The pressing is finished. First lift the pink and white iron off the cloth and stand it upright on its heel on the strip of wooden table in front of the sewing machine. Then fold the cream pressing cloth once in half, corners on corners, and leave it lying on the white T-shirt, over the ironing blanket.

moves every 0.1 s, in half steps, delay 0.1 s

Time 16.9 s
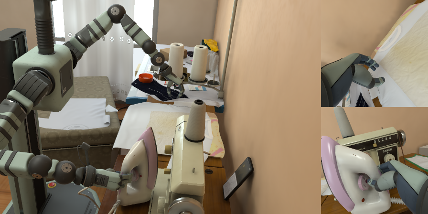C528 R483678461560540570578491438000t513533603i519548604m507542603r492537546e367665458 L526678624500600500400500509030t513482604i520440606m505439605r491466556e450586650

R485514488522500484500e496532520
R489512493517500488500e499524515
R492510496515500493500e502518512
Re503514508
hold
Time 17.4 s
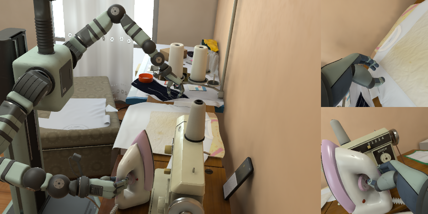C528 R480679457563525574577491437000t514533603i519548604m507542603r491537546e365671463 L526678624500600500400500509030t513482604i520440606m505439605r491466556e450586650

hold
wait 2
R497502503504500501500t500515494i499494498m499496498
R494496502t501500500i500499500m500499500
Rt500499500i500501500m500501500
hold
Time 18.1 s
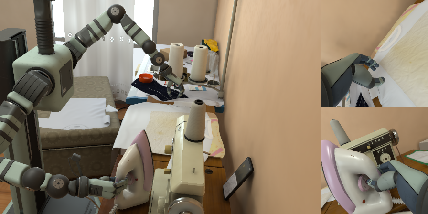C528 R480679457563525574577491437002t514531603i519548604m507542604r491537546e365671462 L527678624500600500400500509030t513482604i520440606m505439605r491466556e450586650

Rt499501499i500501499m500501499
Ri500501500m500501499
R498500501500500500500t499497499i500505500m501505499
Rt498490500i500510501m501514500r500498503
R496498501t498484501i501513501m499520501r500497507
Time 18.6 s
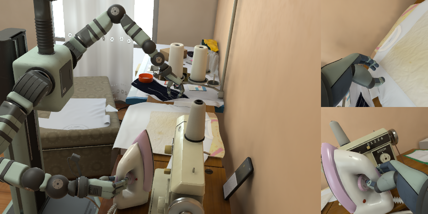C528 R480679457563524574577492437007t514528603i520551604m507545603r491537546e365672463 L526678624500600500400500509030t513482604i520440606m505439605r491466556e450586650

R496496501t499484501i500514501m499520501r500498509
Rt500488501i500511500m498514501r500499508
R498496501497500499500t500495501m499506501r500500507
R497496499i500502500m499502501r500500505
R495494497r500500504
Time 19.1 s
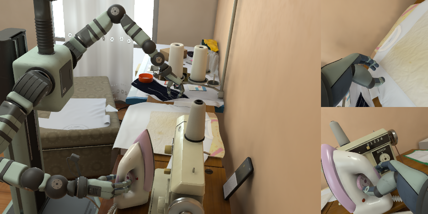C528 R479679457563524574577491437046t513510604i520569605m506569604r492534556e364671463 L526678624500600500400500509030t513482604i520440606m505439605r491466556e450586650

R491490491
R484484482
R471476476498500501500r500500497
R461468477494498502500r500500496
R449458494487496506500r500500496
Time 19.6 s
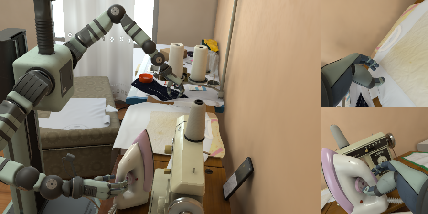C528 R476675452563525574577491437046t513510605i520569605m506569605r492534560e362669462 L527678624500600500400500509030t513482604i520440606m505439605r491466556e450586650

R444450514482494508500
R438448535477492512500e459476509
R439450552473490513500
R458458563471488514500
R482468571469488515500
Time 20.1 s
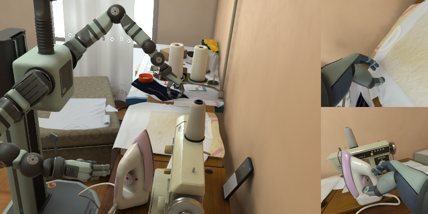C528 R461663457556543571582487444046t513510605i520569605m506569605r492534556e352662464 L526678624500600500400500509030t513482604i520440606m505439605r491466556e450586650

R505480578469488515500
R521490584470488516500
R531494587468488517500
R533494586467490515500
R531494587469490515500
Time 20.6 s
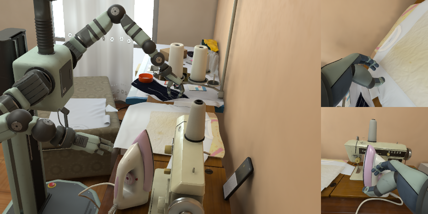C528 R462660478539570559589486458046t513510605i520569605m506569605r492534556e357651457 L526678624500600500400500509030t513482604i520440606m505439605r491466556e450586650

R532494589469488515500
R533496588469488515500
R533496588469488515500
R535498587469488515500 L498500501
R539504586471490514500 L498502501
